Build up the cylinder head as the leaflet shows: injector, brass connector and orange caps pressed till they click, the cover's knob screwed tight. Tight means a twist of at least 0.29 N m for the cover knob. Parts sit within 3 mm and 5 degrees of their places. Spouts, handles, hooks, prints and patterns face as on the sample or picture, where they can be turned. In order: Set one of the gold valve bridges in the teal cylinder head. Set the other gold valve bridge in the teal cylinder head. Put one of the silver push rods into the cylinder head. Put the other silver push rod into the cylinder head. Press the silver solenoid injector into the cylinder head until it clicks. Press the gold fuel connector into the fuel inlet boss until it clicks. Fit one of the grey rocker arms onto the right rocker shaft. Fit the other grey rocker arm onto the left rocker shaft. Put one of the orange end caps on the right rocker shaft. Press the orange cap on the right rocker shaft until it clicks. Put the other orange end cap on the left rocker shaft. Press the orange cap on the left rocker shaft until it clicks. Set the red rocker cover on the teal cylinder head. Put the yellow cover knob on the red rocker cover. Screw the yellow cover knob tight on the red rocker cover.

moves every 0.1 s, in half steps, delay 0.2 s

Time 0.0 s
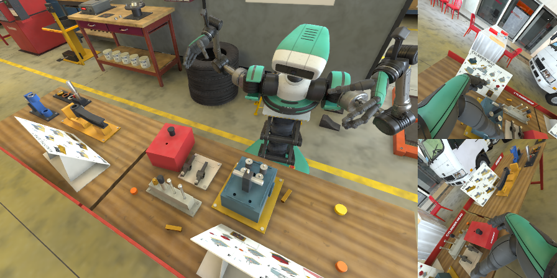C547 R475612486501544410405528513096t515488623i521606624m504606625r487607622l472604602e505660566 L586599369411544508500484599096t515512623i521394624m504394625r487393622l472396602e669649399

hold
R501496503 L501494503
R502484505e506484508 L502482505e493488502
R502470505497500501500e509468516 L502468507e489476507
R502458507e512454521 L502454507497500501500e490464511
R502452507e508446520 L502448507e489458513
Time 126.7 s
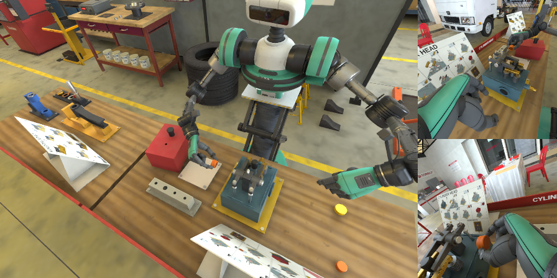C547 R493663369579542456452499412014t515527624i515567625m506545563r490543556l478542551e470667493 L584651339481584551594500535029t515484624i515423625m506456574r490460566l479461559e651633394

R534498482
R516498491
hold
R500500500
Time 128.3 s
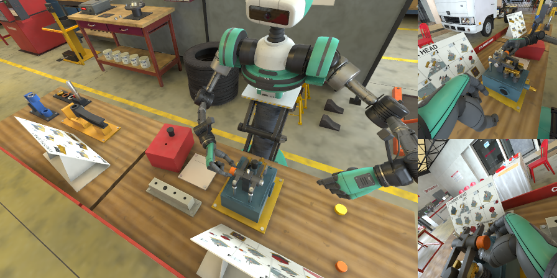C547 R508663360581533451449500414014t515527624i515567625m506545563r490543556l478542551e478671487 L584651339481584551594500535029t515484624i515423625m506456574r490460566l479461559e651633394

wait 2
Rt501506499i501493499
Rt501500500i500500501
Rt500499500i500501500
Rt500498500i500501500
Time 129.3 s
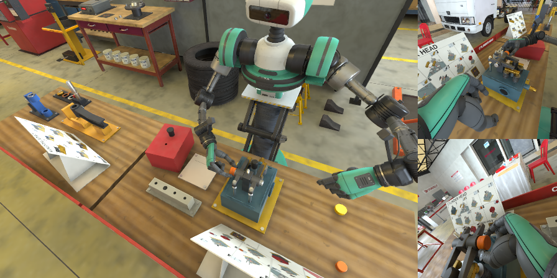C547 R508663360581533452449500414018t514524624i515569625m506545563r490543556l478542551e478671487 L584651339481584551594500535029t515484624i515423625m506456574r490460566l479461559e651633394

Rm500499506r500498504
Ri500501500r500499503l501498505
Rt501499500m500500506r500499507l501499504
Rm500500506r500499505l501498504
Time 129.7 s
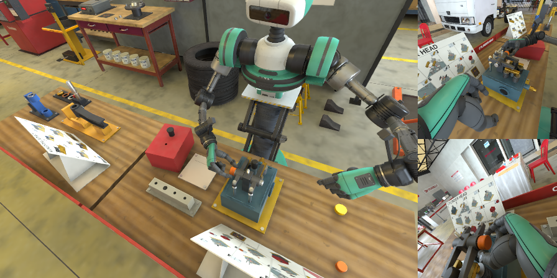C547 R508663360581533452449500414021t514522624i515572625m506544568r490541559l478540552e478671487 L584651339481584551594500535029t515484624i515423625m506456574r490460566l479461559e651633394

Rr500500504l501499505
Rr500500502
R495498502r500500502
R487498508m500500501
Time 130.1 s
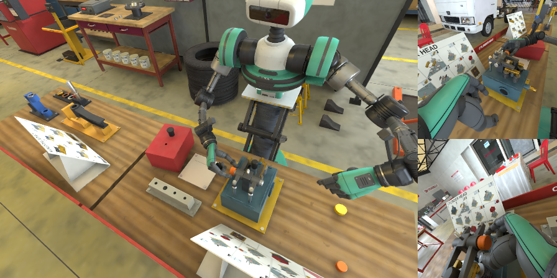C547 R508663360581533452449500414022t515521624i515573625m506544573r490541564l479538558e478671487 L584651339481584551594500535029t515484624i515423625m506456574r490460566l479461559e651633394

R481500510
R481500512
R486500510
hold
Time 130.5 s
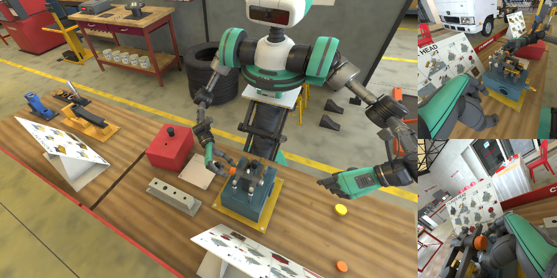C547 R505663362581533452449500414022t515521624i515573625m506543574r490540566l479539559e476670489 L584651339481584551594500535029t515484624i515423625m506456574r490460566l479461559e651633394

R497500501
hold
hold
R500500500499500497500t500504500i500495500
R498500499496500492500
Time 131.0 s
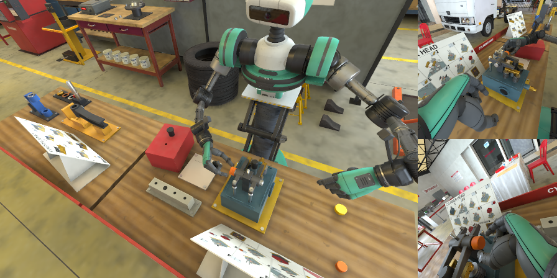C547 R504663363581533452449500414022t515521624i515573625m506543574r490540566l479539559e476670490 L584651339481584551594500535029t515484624i515423625m506456574r490460566l479461559e651633394

R498500499493498489500i500495500
R496502499492498487500t500503501i500495500e501502504
R496502499491500484500t500503500i500495500
R496502499490500481500t500503500i500495500
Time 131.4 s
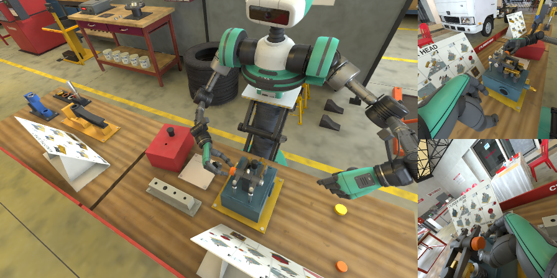C547 R504663362583526451450500414016t515525624i515568626m506543574r490540566l479539559e477671490 L584651339481584551594501535029t515484624i515423625m506456574r490460566l479461559e651633394

R496502499490498481500t499505500i500494500
R496502499491498484500i500494500
R496500499493500489500t500504500i501494500
R500502500496500494500t500505500i501494500
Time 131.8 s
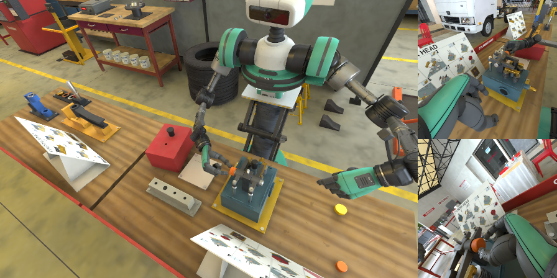C547 R503663362586512451450501413009t515529624i515562626m506543574r490540566l479539559e479672491 L584651339481584551594500535029t515484624i515423625m506456574r490460566l479461559e651633394

R502500501t501505500i501494500
R504500499501500498500t500505500i500494500
R508498496t500505500i500495499
R510498495t500505500
